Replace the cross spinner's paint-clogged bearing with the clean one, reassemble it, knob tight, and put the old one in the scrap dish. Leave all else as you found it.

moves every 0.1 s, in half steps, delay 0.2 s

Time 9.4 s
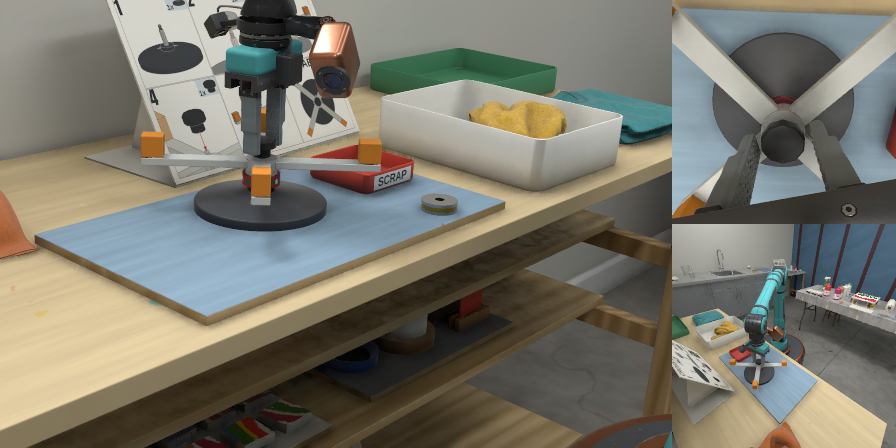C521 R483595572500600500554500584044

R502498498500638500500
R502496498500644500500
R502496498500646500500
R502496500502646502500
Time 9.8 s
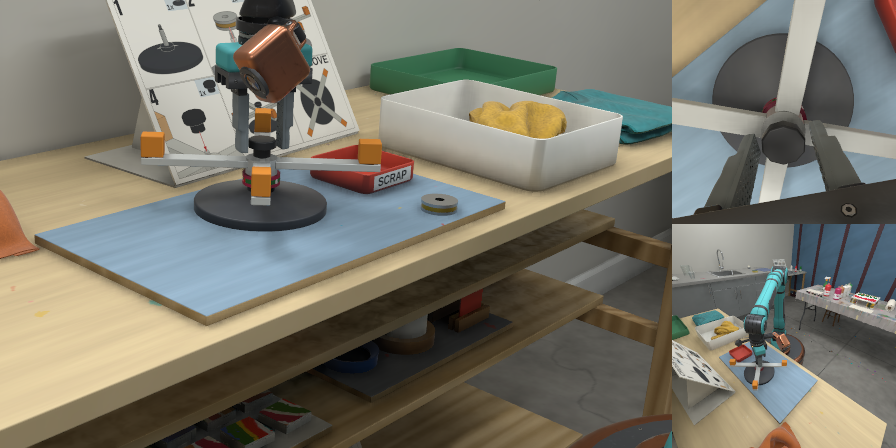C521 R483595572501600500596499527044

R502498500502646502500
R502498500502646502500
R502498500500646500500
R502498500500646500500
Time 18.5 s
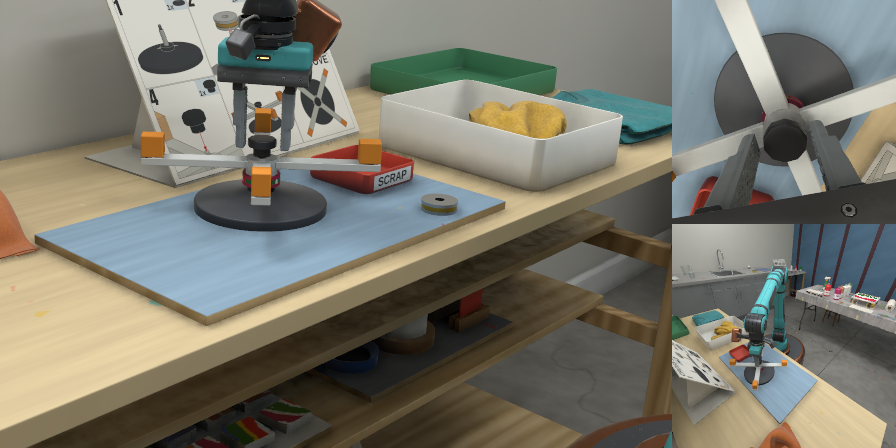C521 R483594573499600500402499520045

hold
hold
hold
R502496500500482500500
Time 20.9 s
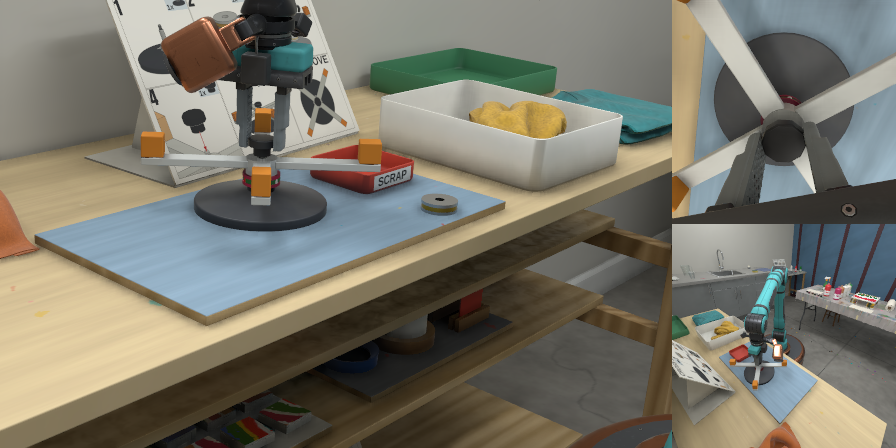C521 R483594572500600500600500496033

R502496502500354500500
R502496502500364500500
R502496502500382500500
R502496502500414500500
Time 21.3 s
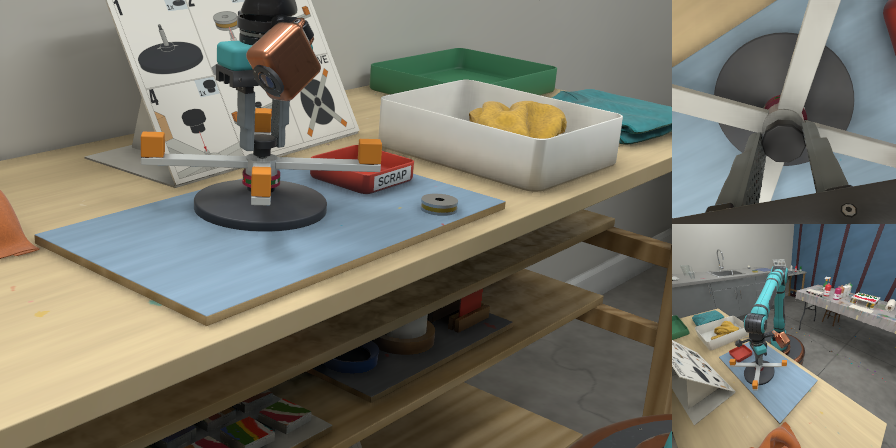C521 R483594572500600500572500569033

hold
R502496502500478500500
hold
hold
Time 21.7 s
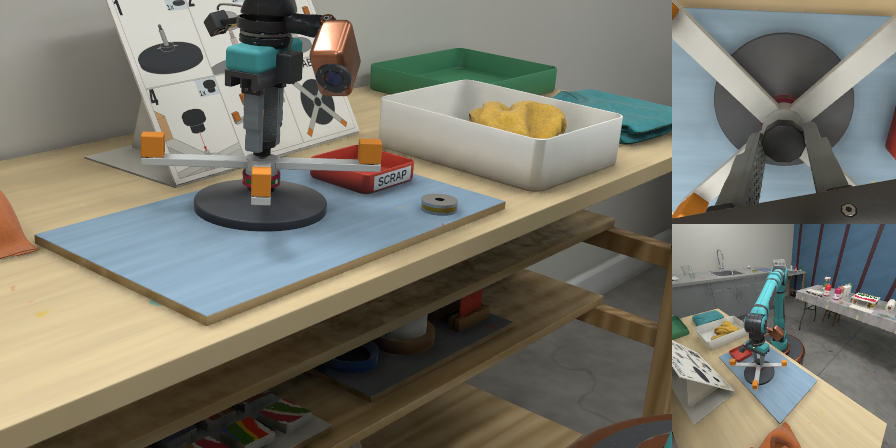C521 R483594572500600500542500591033

hold
R502496502500500500511
hold
hold
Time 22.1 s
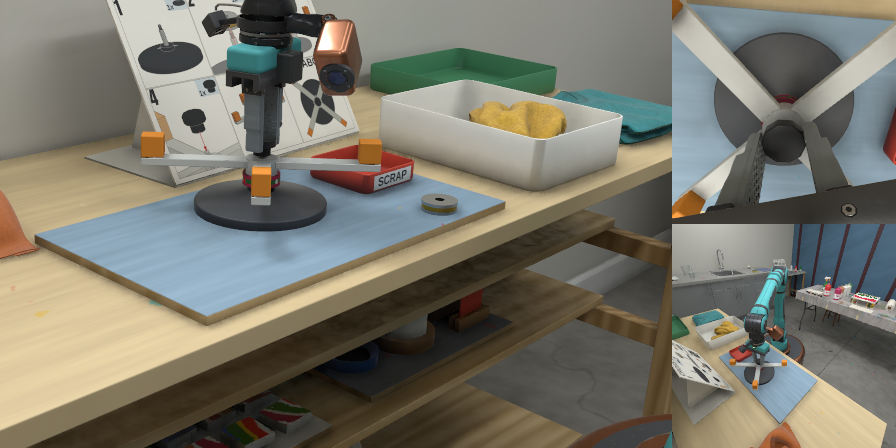C521 R483594572500600500541500591042

R502498498500526500500
R502498498500562500500
R502498498500600500500
R502498500500626500500
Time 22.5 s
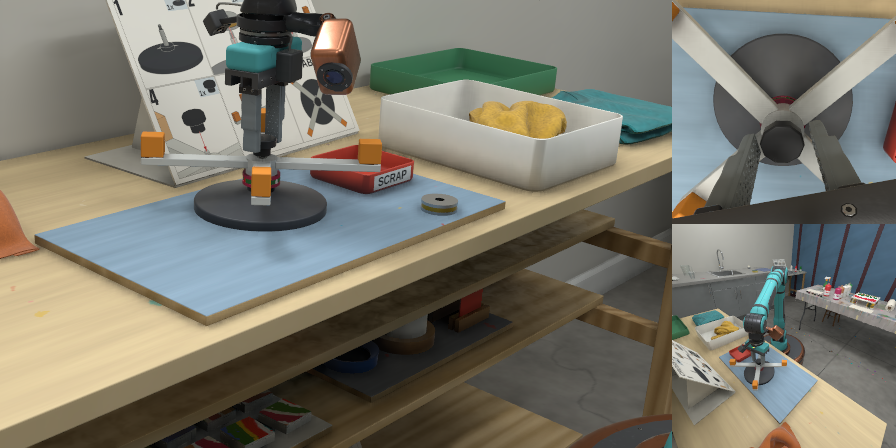C521 R483594573500600500551500586044

R502498500500638500500
R502498500500644500500
R502498500500646500500
R502498498500646500500
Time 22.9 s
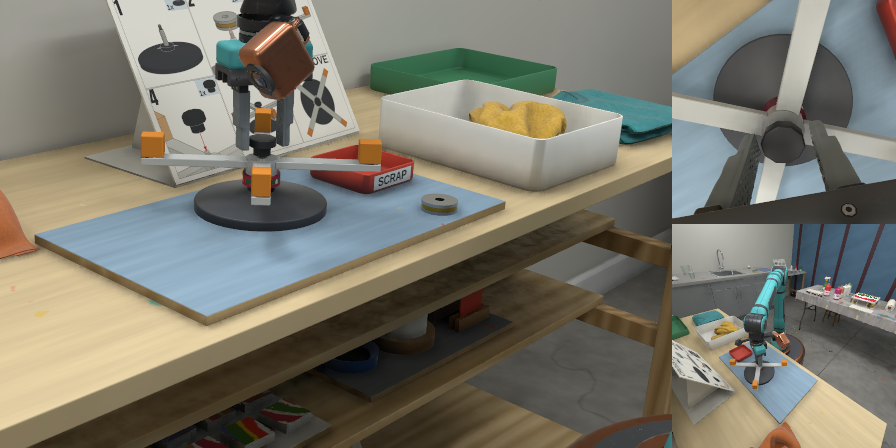C521 R483594573500600500595500531044

R502498498502646500500
R502498498502646500500
R502498500502646502500
R502496500502646502500
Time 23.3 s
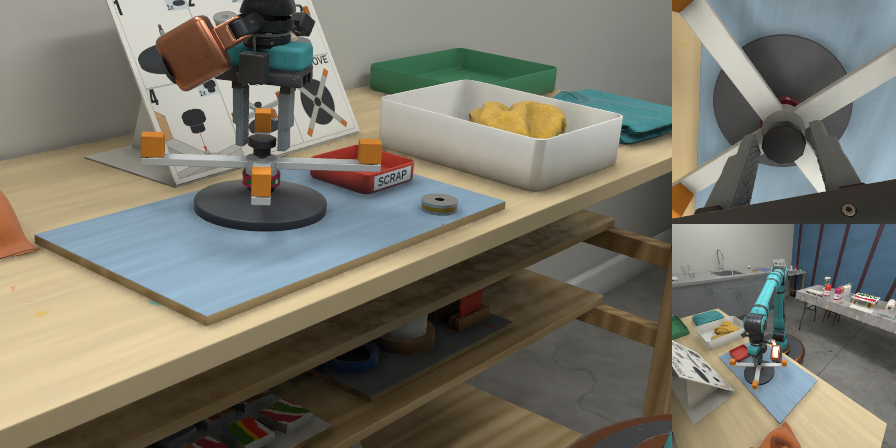C521 R483594572501600500588499452044

R502496500500646502500
R502496500500646500500
R500498500500646500500
R500498500502646500500
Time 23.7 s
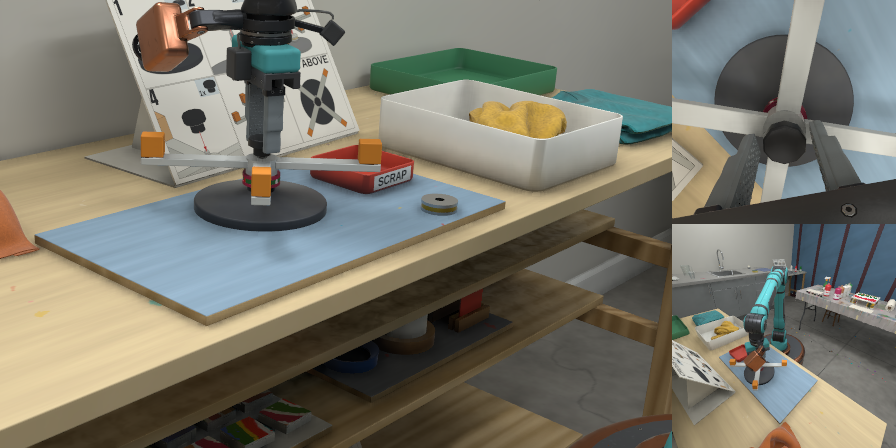C521 R483594573500600499526499403044

R502498498502646500500
R502498498502646500500
R502498498500646500500
R502498500500646500500
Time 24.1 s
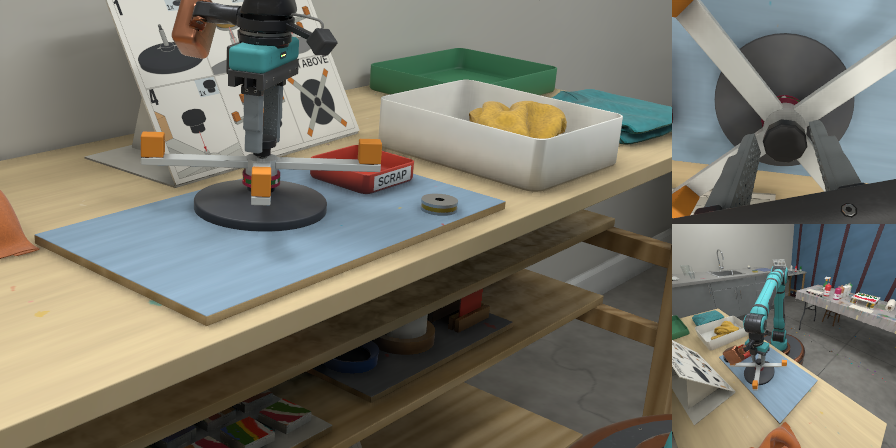C521 R483594573500600500447500415044

R502498500500646498500
R502498500500644498500
R500498500500632498500
R500498500500612500478
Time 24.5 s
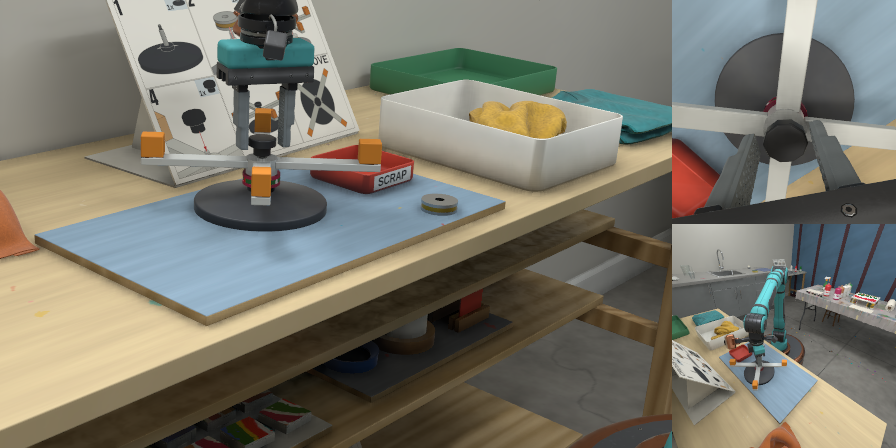C521 R483594573500600500402500479044

R502496498500578500500
R502498498
hold
R502496498500502500500
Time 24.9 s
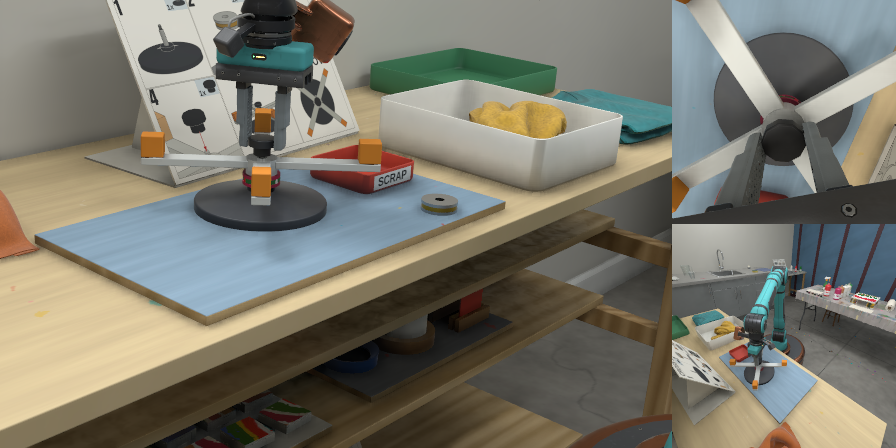C521 R483594573500600500404500529034

R502496498500470500500
R502496498500432500500
R502496498500394500500
R502496498500372500500
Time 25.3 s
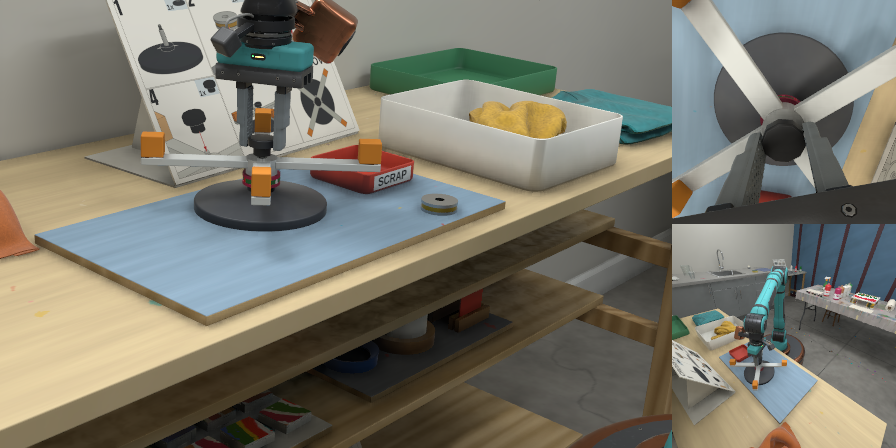C521 R483594573500600500402500518033

R502496498500360500500
R502496498500354500500
R504494499500352500500
R504494499500352500500
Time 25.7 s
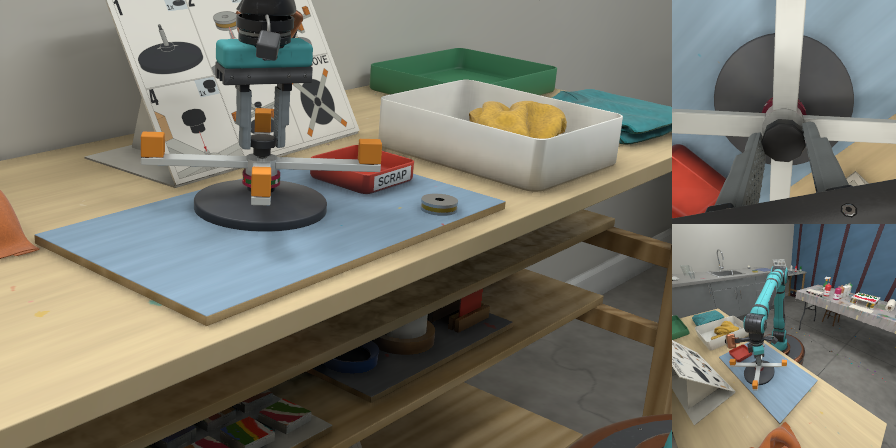C521 R483594573500600500414500448033

R504494499500352500500
R504494499500352500500
R504494501500352500500
R504494501500352500500
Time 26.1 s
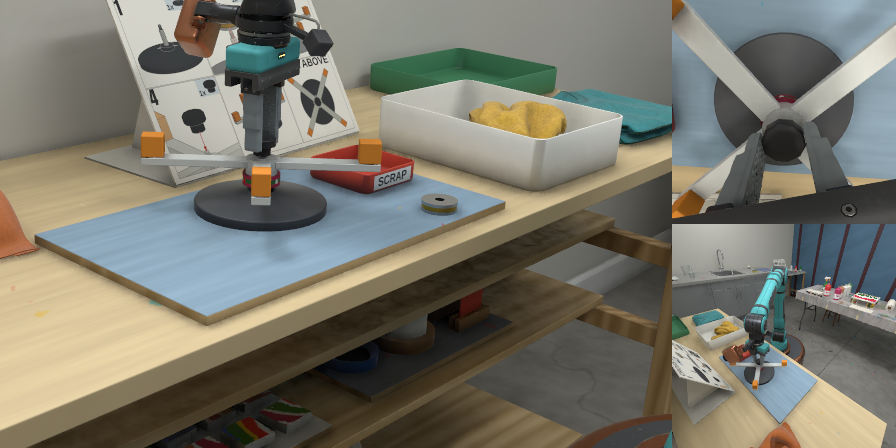C521 R483594572500600500479500402033

R504494501500352500500
R504492501500352500500
R504492501500352500500
R504492501500352500500
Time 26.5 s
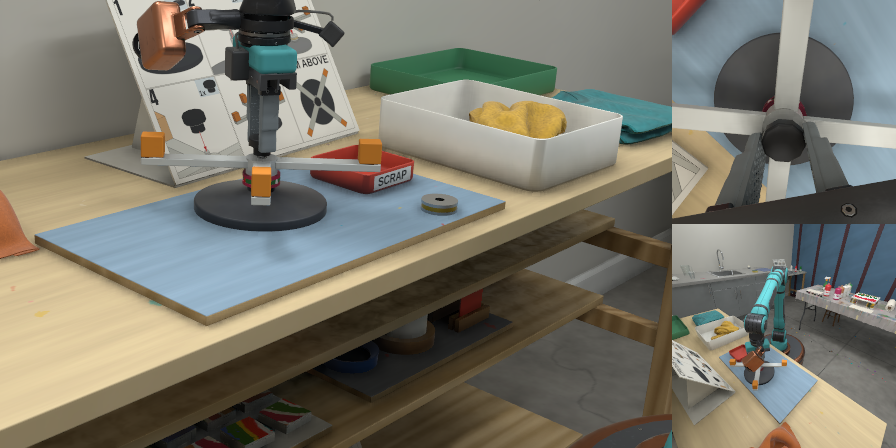C521 R483594572500600500556500417033

R504492503500352500500
R504492503500352500500
R504492503500352500500
R504492503500352500500
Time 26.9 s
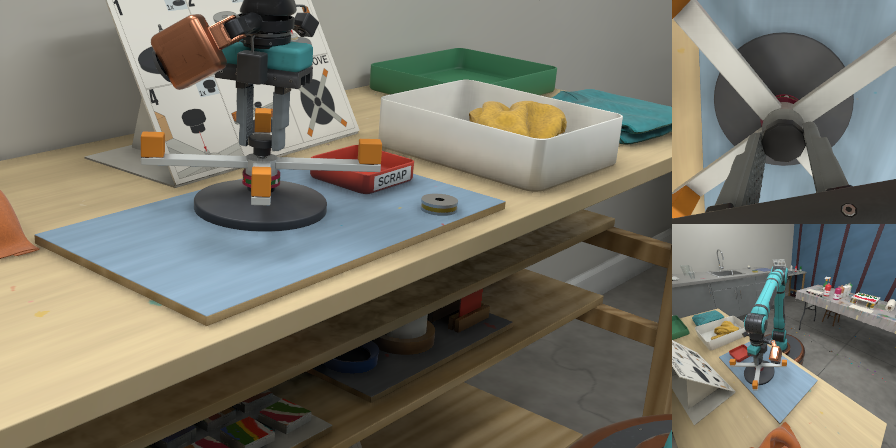C521 R483594572500600500599500484033

R502492502500352500500
R502492502500356500500
R502492502500370500500
R502492502500392500500
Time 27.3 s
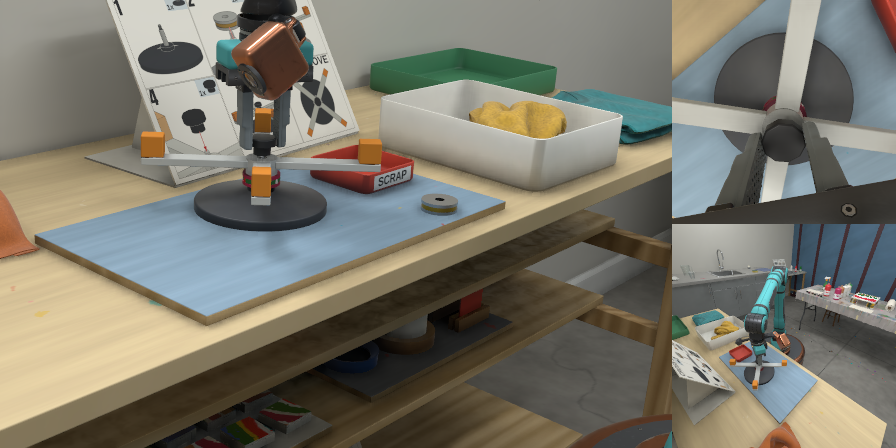C521 R483594572500600500580500560033

R502492502500428500500
hold
hold
hold
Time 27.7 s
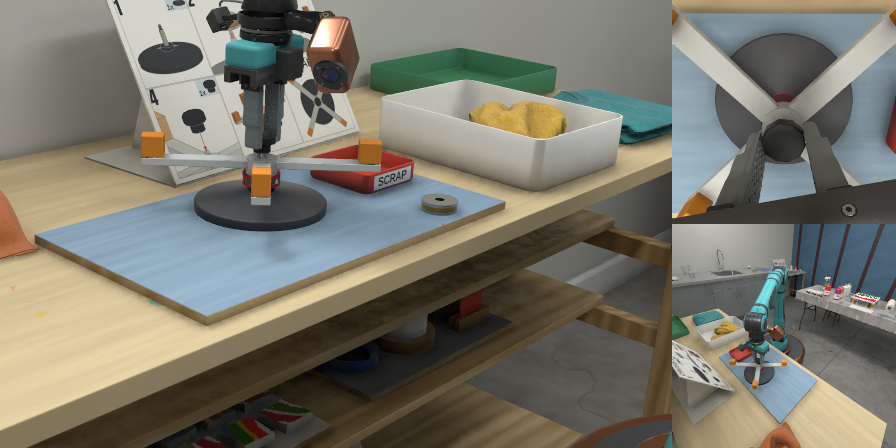C521 R483593572500600500544500590033

hold
hold
R502486500
R504474499
R519468487500506500500
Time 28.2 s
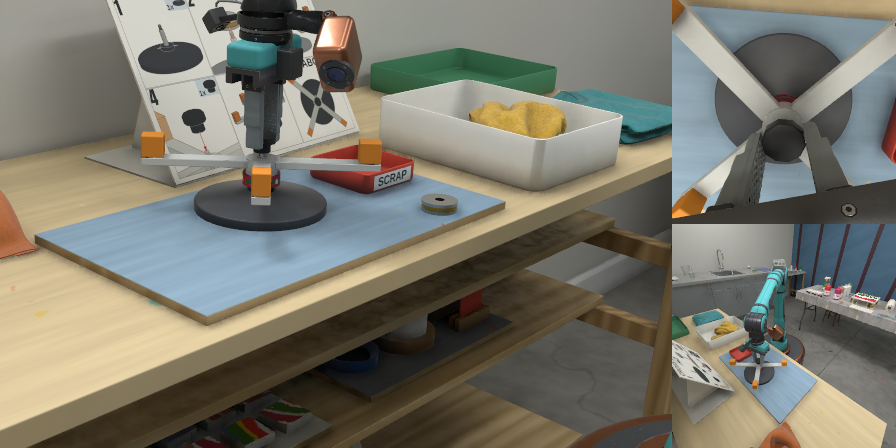C521 R483593572500600500542500591033

R538478473500516500500
R566504452500536500500
R590532434500554500500
R607556423500570500500
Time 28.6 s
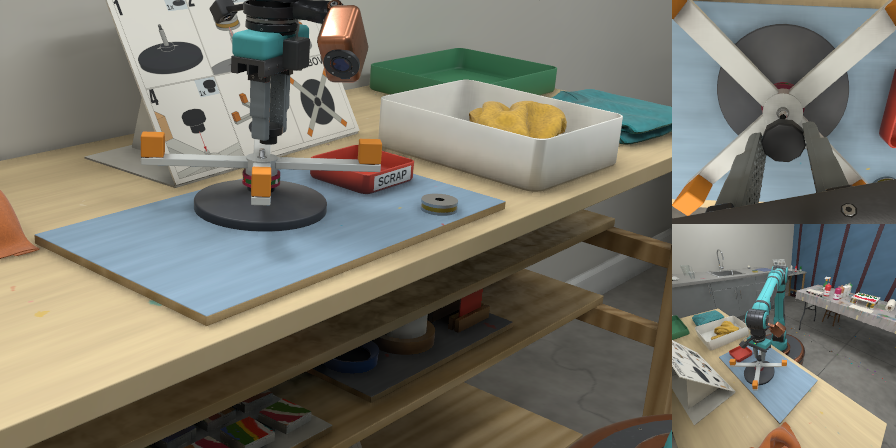C521 R488590569500600500549500587033

R612572418500576500500
R602578428498568500500
R583576441498554500500
R557566460498534500500
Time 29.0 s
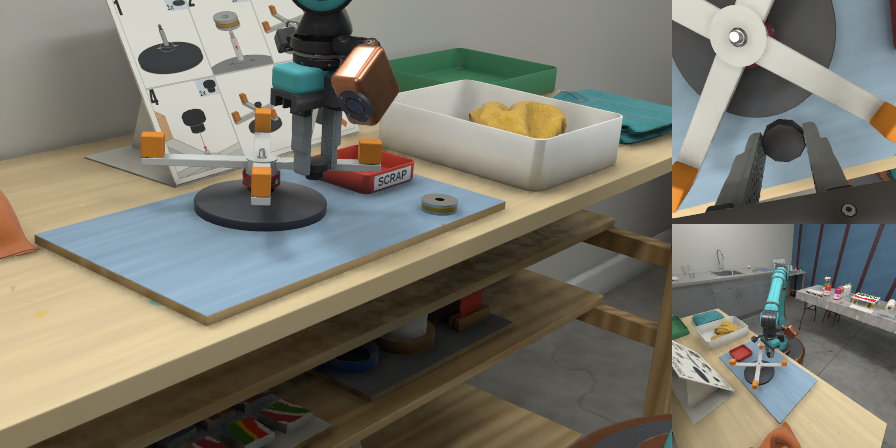C521 R504600557500600501578499562033

R531554477
R514542491
R505530497
hold
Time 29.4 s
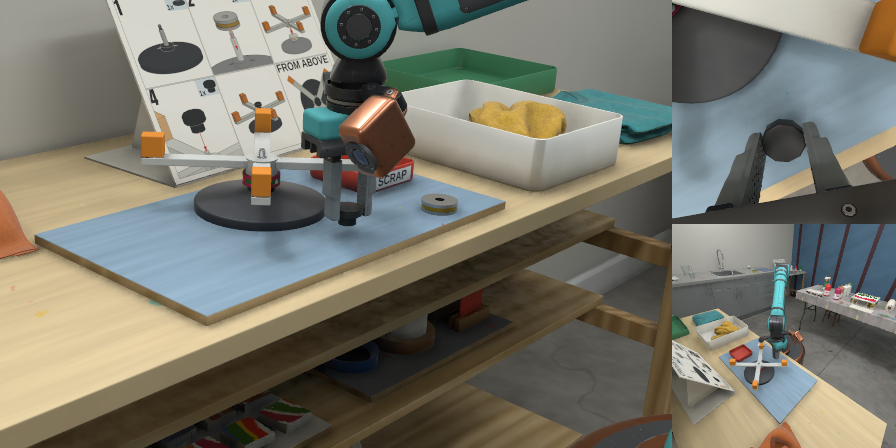C521 R511610552500600500587500550033

R502506500
hold
hold
R502502500500500500511
hold
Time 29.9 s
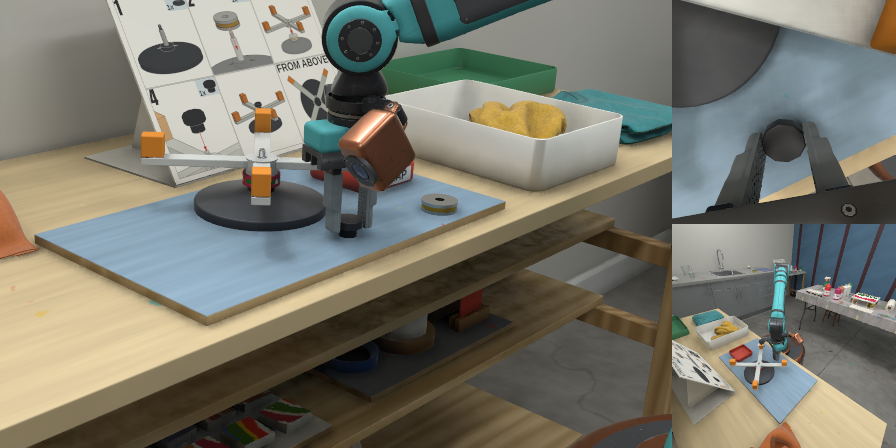C521 R511612552500600500587500550033

hold
hold
R502490500
R502478500
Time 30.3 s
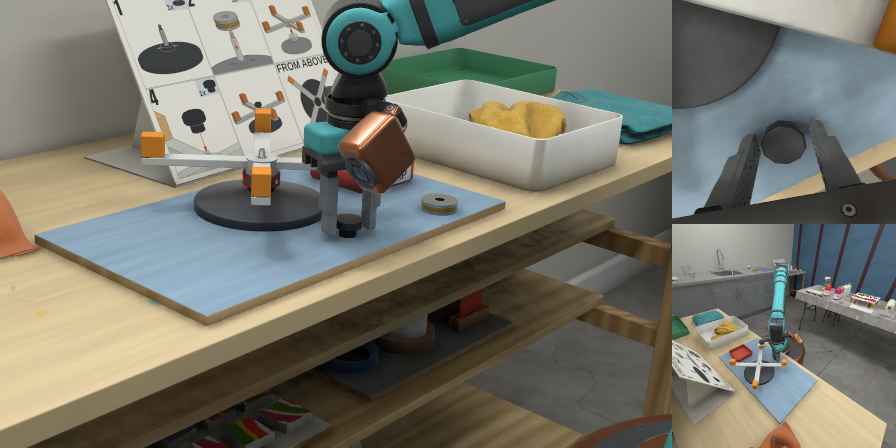C521 R511613552500600500587500550044

R498462502500506502500
R493444505499518504500
R479436512498540508500
R465436524498566512500
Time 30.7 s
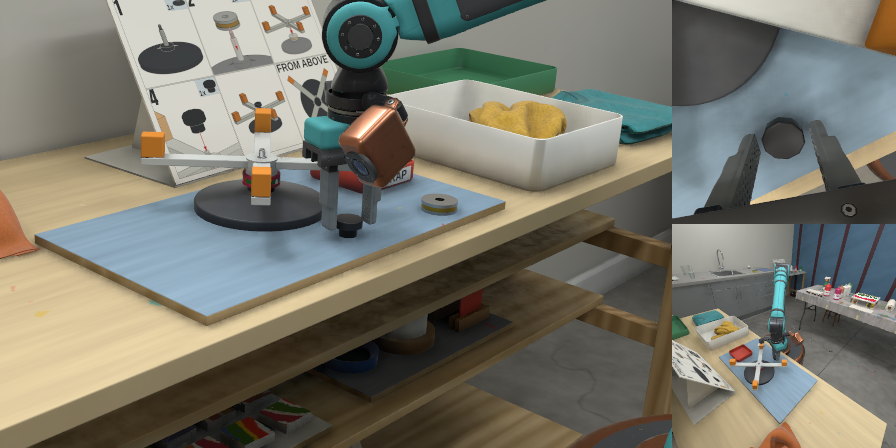C521 R511609552500600500587500549044

R451442531495590515500
R442450536491604517500
R442458538488612518500
R442462536486614520500
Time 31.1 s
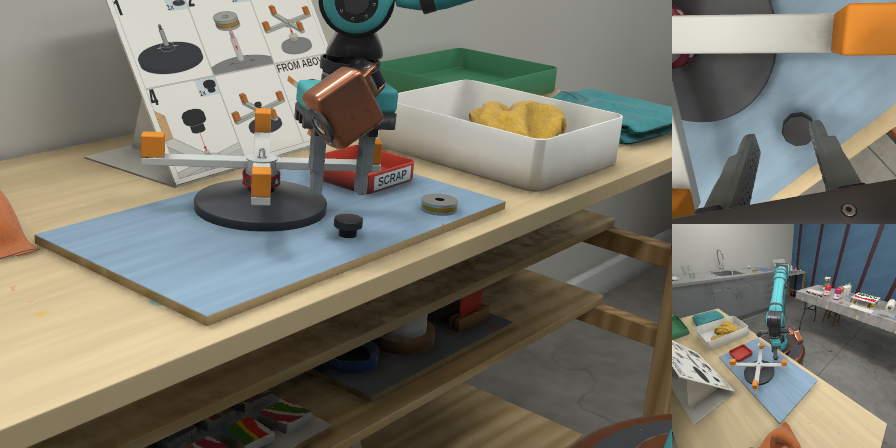C521 R505600555494600499599506514044

R442466536482616519500
R442468536480616521500
R440470537476616520500
R437470539474614519500
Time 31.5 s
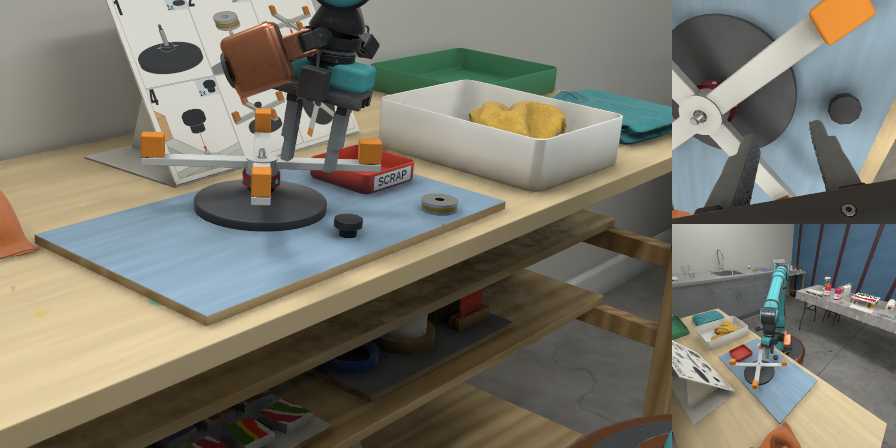C521 R495594561483599498587514452044

R435472540472608519500
R433476540472600517500
R440484537475582515500
R454494530480560510500
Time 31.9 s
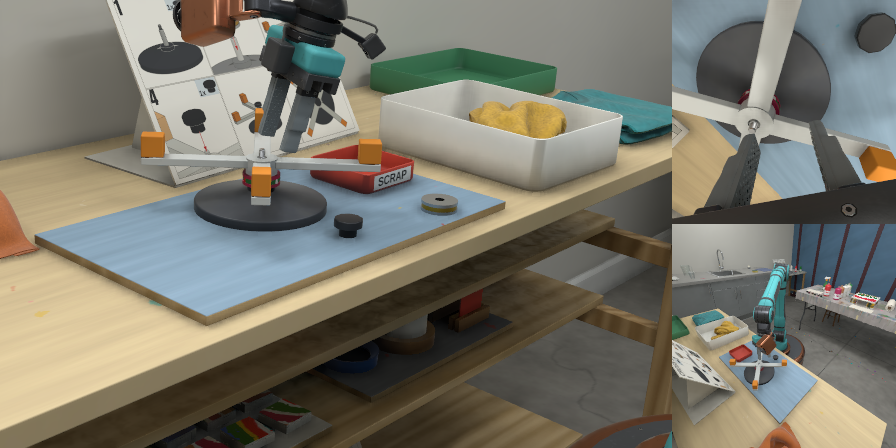C521 R485590567473596498540509409044

R470500521488538508500
R484502511
hold
R500498502500502502500
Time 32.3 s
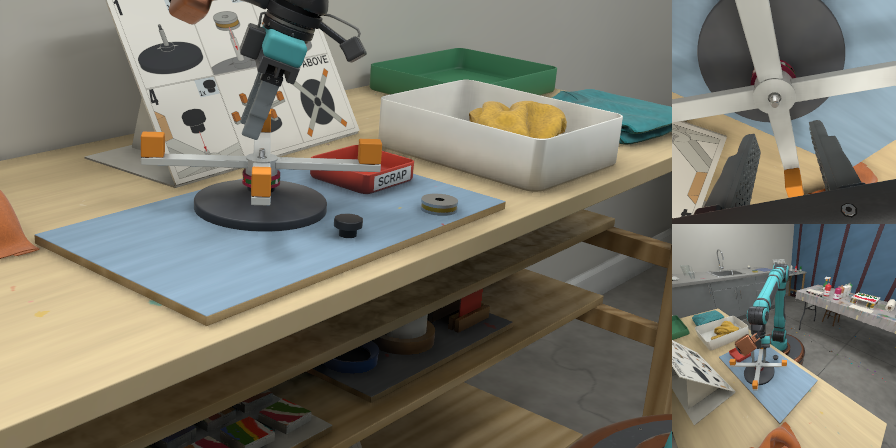C521 R478589572466594498508500400044

R502498500
hold
hold
hold
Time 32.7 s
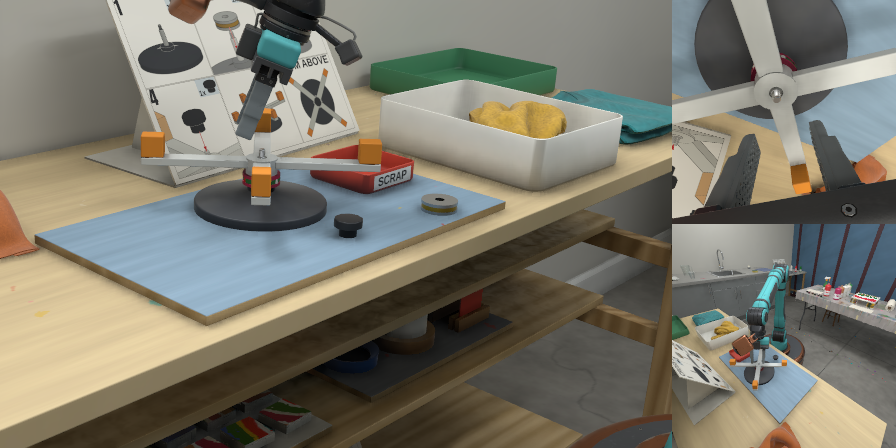C521 R477589572466594498506500400044

R500504500500500500497
R496514499
R490530498
R486542497
R484546497
